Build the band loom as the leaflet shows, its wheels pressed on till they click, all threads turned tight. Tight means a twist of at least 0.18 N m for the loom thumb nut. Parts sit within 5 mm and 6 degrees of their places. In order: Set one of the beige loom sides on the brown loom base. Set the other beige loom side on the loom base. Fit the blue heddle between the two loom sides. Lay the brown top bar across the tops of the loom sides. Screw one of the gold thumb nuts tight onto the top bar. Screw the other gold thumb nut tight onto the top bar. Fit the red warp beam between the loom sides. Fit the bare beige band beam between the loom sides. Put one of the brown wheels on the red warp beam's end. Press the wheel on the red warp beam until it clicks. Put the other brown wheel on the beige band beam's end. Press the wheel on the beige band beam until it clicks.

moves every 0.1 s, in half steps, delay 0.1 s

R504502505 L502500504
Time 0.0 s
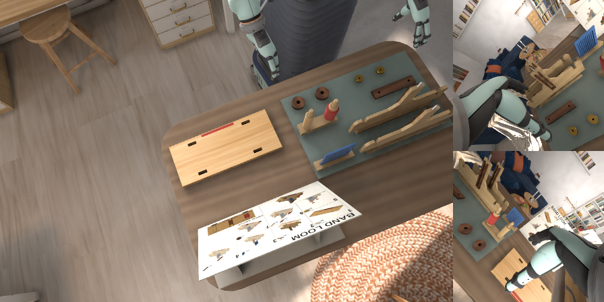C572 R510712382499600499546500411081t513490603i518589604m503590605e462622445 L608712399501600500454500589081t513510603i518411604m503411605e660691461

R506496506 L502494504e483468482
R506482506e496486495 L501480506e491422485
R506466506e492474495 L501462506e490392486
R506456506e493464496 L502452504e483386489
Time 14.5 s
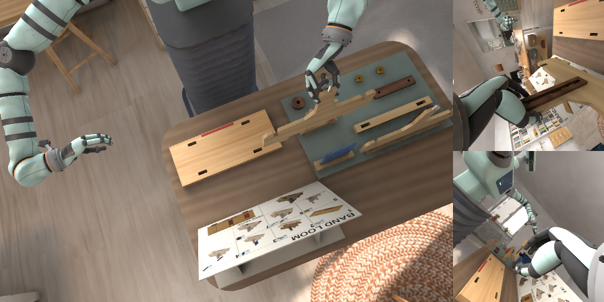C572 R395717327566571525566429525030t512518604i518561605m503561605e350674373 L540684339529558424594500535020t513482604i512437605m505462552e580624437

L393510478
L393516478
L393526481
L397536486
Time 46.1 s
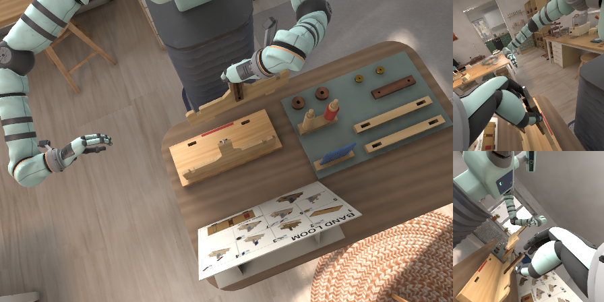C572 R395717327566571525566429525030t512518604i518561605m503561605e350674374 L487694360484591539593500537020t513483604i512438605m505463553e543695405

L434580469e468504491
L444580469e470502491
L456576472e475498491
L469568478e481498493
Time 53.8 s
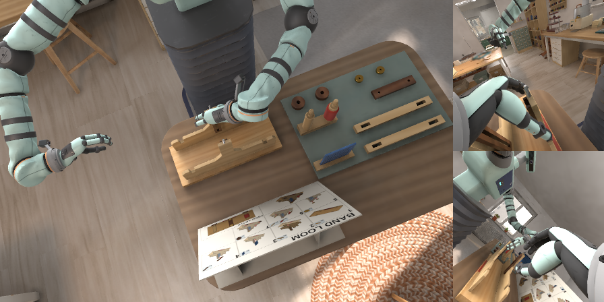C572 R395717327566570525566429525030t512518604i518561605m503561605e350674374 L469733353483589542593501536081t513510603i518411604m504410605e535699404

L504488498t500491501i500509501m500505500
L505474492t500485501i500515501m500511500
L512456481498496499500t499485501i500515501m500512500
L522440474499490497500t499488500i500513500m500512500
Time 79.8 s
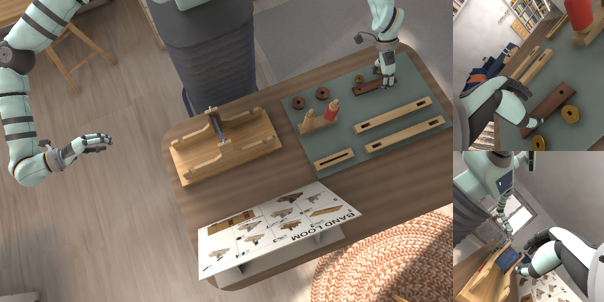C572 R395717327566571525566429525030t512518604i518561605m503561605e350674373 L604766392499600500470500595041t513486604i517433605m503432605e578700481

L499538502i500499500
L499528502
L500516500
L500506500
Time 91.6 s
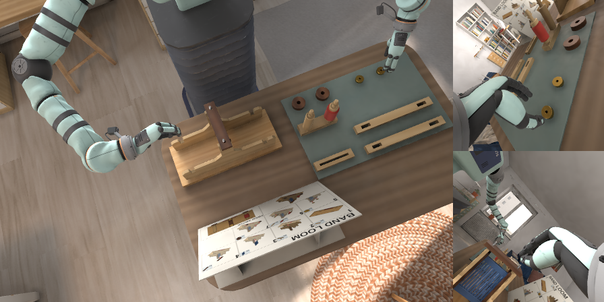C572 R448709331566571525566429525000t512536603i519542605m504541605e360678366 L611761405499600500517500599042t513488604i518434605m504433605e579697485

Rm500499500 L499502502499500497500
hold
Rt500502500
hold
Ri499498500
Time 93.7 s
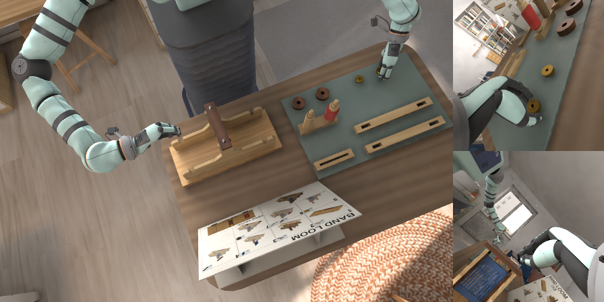C572 R448709331566571525566429525000t512536604i519542606m504541605e360678366 L611774404500600500516500599035t513484604i518437605m504436605e575704480

hold
L499498502t500496500i500504500m500505500
hold
Lt500496500i500504500m500505500
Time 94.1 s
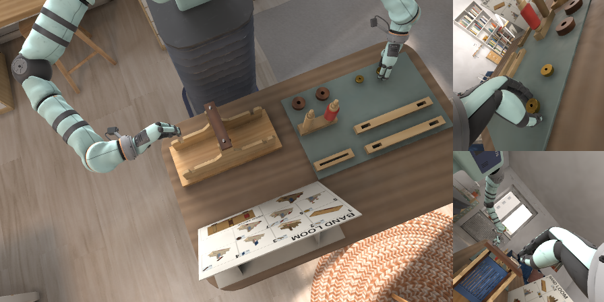C572 R447709331566571525566429525000t512536604i519542606m504541605e360678366 L611774404500600500516500599032t513483604i518438605m504438605e575704480

Lt500496500i500504500m500505500
Lt500496500i500504500m500505500
Lt500496500i500504500m500505500
Lt500501500i500504500m499500500
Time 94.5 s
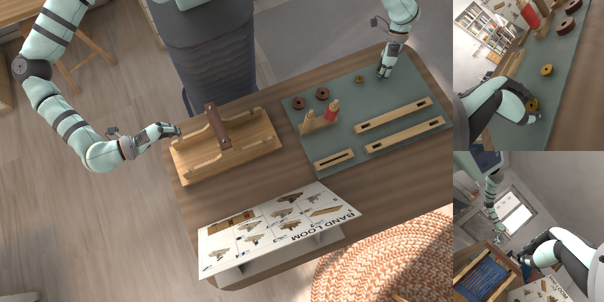C572 R447709331566571525566429525000t512536604i519542606m504541605e360678366 L611774404500600500516500599024t513480605i518443605m504443605e575704480

Lt500497499i500501499m500501499
Lt501491498i500504499m500502499
Lt501486497i500505499m500504499
Lt501490498i500504499m500503499
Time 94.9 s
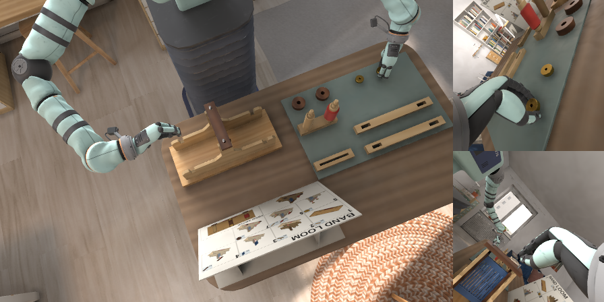C572 R447710331566571525566429525000t512536604i519542606m504541605e360678366 L611774404500600500516500599022t513479604i518444605m503444605e575704480

Li500506499m500504499
hold
Lt500491498
hold
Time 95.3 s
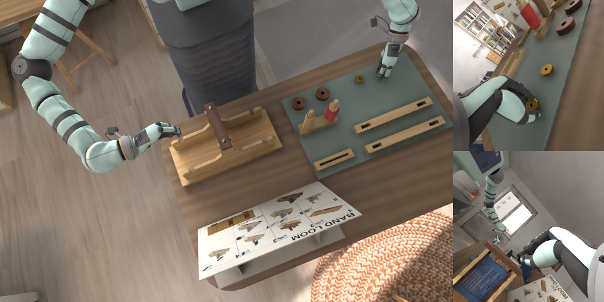C572 R447709331566571525566429525000t512536604i519542606m504541605e360678366 L611774404500600500516500599021t513478604i518444605m503444605e575704480

R502498504 L497492501i499506498
R510500506 L497486501t501490497
R524502511 L496470500m500505498
R538504515 L492448497t501489497
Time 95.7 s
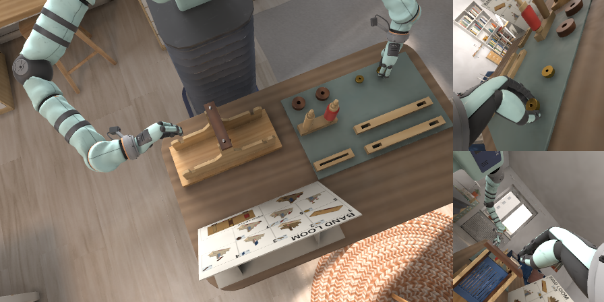C572 R449710332566571525566429525000t512536604i519542606m504541605e360679366 L610772404500600500516500599021t513478604i518444605m503444605e575704481

R549506520 L478426490i500507498
R554510523 L461410482t501488497i500508498
R556514524 L444402473499502502500t501487497
R554518520 L428400461
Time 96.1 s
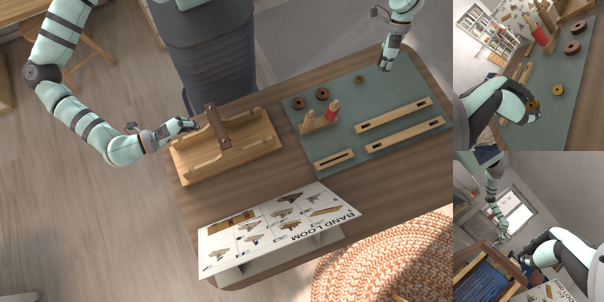C572 R461713336566571525566429525000t512536604i519542606m504541605e365682364 L604755401501600500517500599021t513478604i518444605m503444605e579696487

R544520516 L415408455
R531524515 L408416450500502500500
R519526512 L403420447e517480466
R508524505 L400426445499502502500
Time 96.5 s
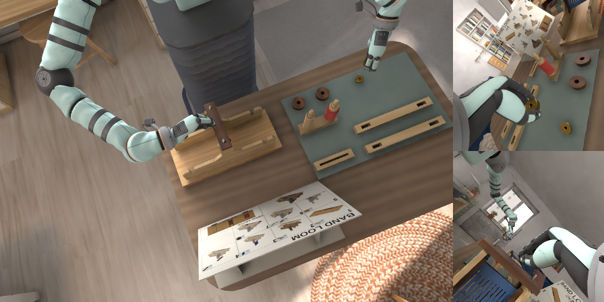C572 R470718339566571525566429525000t512536604i519542606m504541605e371687363 L586736391501600500518500598021t513478604i518444605m503444605e584685486

R501522503 L398432444
R498518503 L396436443
R497518501t501507497i499493497m500497498 L394440439499502502500
R499520502t503520488i497481491m501491495 L394444439e494516401
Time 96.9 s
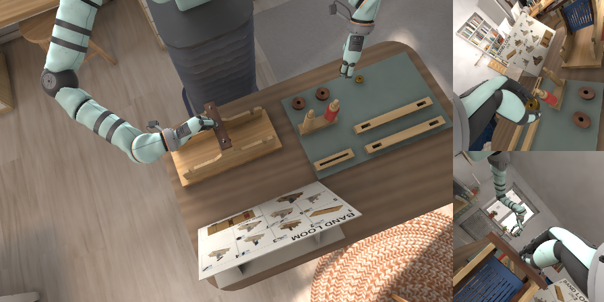C572 R471722340567570525566429525000t512540602i519544606m504542606e372689363 L563722378501600500518500598021t513478604i518444605m503444605e587684474

R501520503499500502500t503518489m501488494 L392448438499502502500e485518393
R502522501t502513493i497486493m500488495 L394452436501502503500e479510384
Rt502508496i499489495m498490496 L392456435501504503500
R502522501t502503499i499493497m499491497 L392460435
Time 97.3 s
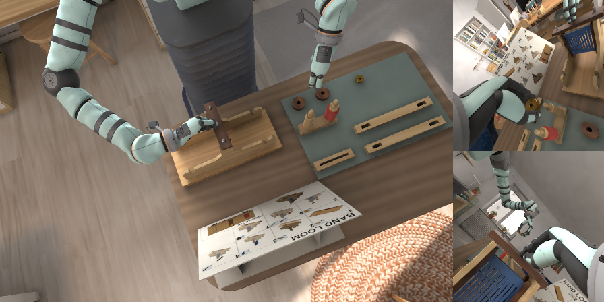C572 R471723339567570525565428525000t511542601i518542605m505545606e373690363 L539712364500600500520500598021t513478604i518444605m503444605e584686449

Rt502499501i498496498m499493498 L390464434499502502500
L390468434499502502500e437494388
L390472434e427492396
Ri499494498 L388478433500502500500e418486402
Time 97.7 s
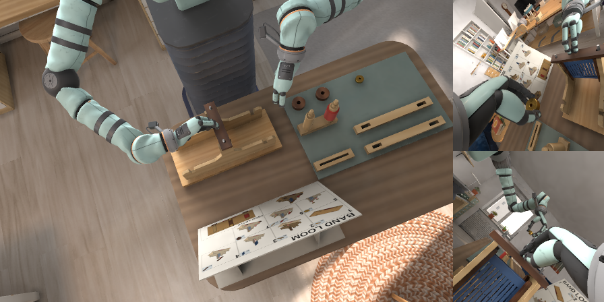C572 R470723339567570525565428525000t511543601i518544606m502546606e373690363 L514705350500600500522500598021t513478604i518444605m503444605e573685423

L391488432e410488414
L395498435499502502500
L405512441498504503500
L419530448t500488497
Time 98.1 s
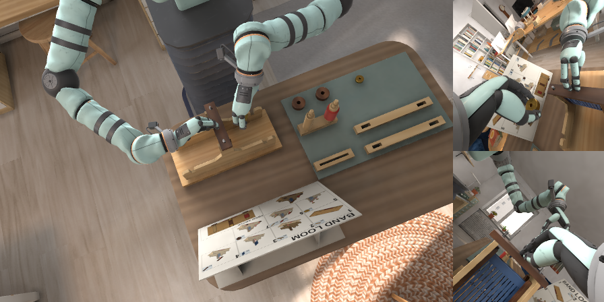C572 R470723339568569525565428525000t511543601i518544606m502547606e373690363 L490703335501600501523499597021t513478604i518444605m503444605e553681403

L444542462497502501500
L467546477
L487540487
L499528494
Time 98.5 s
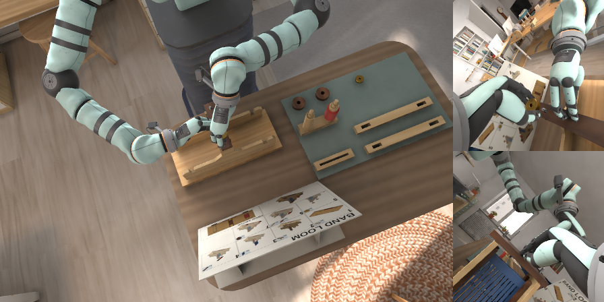C572 R470723339568569525565428525000t511543601i518544606m502547607e373690363 L478712328501600500525500597021t513478604i518444605m503444605e540684398

L506514499
L504504500
hold
hold
hold
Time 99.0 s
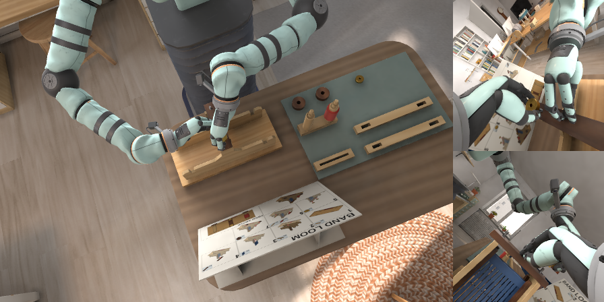C572 R470723339568570525565428525000t511543601i518544606m502547607e373690363 L478715328500600499525501597021t513478604i518444605m503444605e539686398

hold
L506500499
L507500497
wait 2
L503500499
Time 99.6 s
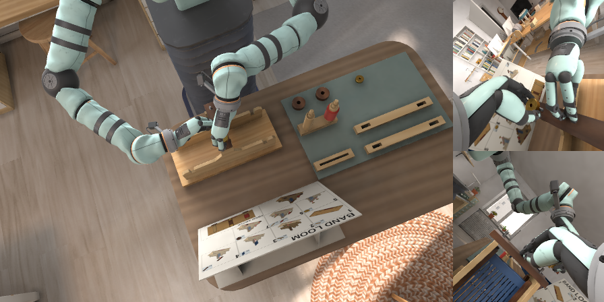C572 R470723339568570525565428525000t511543601i518544606m502547607e373690363 L478715327500600499525501597021t513478604i518444605m503444605e539686398

L503504499
L502510501
L502512501
L502512501
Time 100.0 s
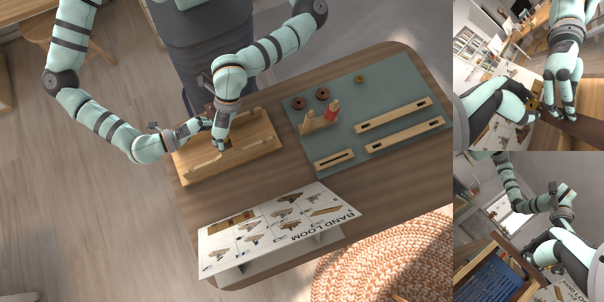C572 R470723339568570525565428525000t511543601i518544606m502547607e373690363 L478717327500600499525501597021t513478604i518444605m503444605e539687399

L503514499
L503512499
L503506499502504501500
L503502499502526501500
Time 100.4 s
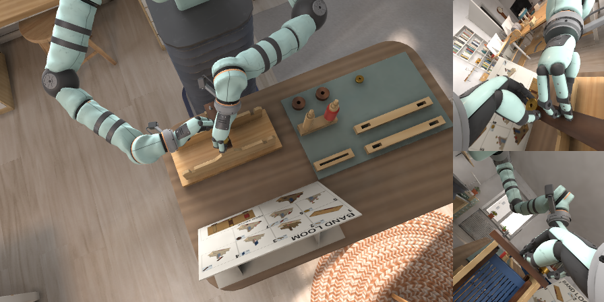C572 R470723339568570525565428525000t511543601i518544606m502547607e373690363 L478720328500600500525500597021t512478604i518444605m503445605e539688399

L503500499500550500500
L503500499500562500500
L503500499500564500500
L504500500499562502500
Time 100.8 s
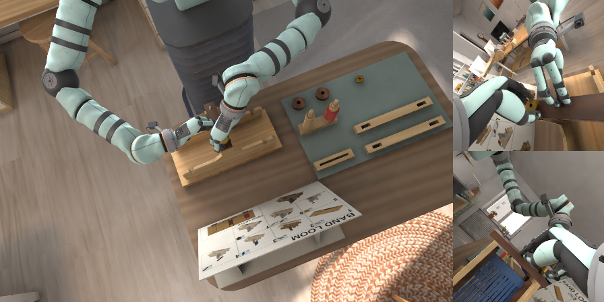C572 R470723339567570525565428525000t511543601i518544606m502547607e373690363 L478720328501600500559500581021t513478604i518444605m503445605e541687400

L504500500501562503500
L503500499500562500500
L503500499500558500500
L503500499500536500500
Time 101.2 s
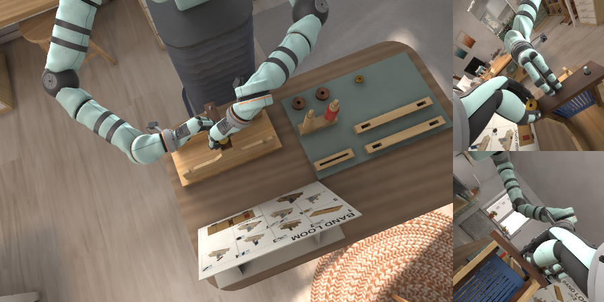C572 R470723339568570525565428525000t511543601i518544606m502547607e373690363 L478720328500600500589500545021t513478604i518444605m503445605e539685398

hold
hold
L503500499498500499500t500490497i499506498m501503499
Lt500497500i500502500m500501500
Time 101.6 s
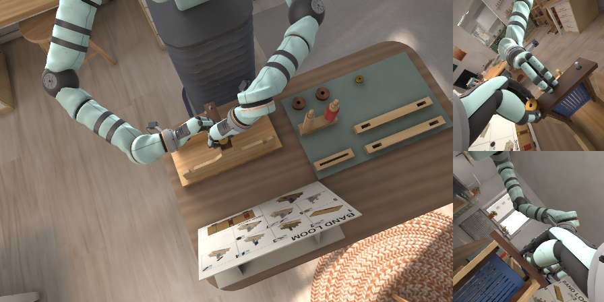C572 R470723339568570525565428525000t511543601i518544606m502547607e373690363 L478720328500600500594500535021t513478604i518444605m503445605e536684396

L504500500498500499500t500501500i500499500m500499500
L508500498t500501500i500499500m500499500
L526498486502500501500t500502500i500498500m500498500
L541496477t500503500i500498500m500498500
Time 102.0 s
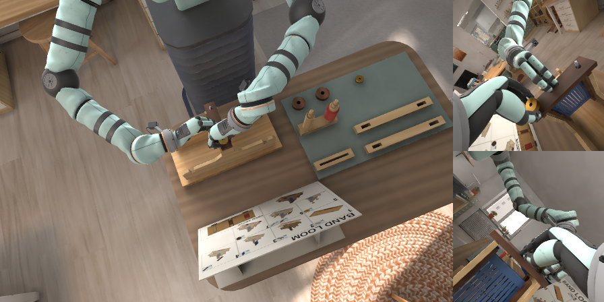C572 R470723339568570525565428525000t511543601i518544606m502547607e373690363 L479720327500600499594500535025t513479604i518441605m503443605e537684397

L525496497t500506500i500499499m500494500
L499498531i499502499
L489500547
L489500543i500507499
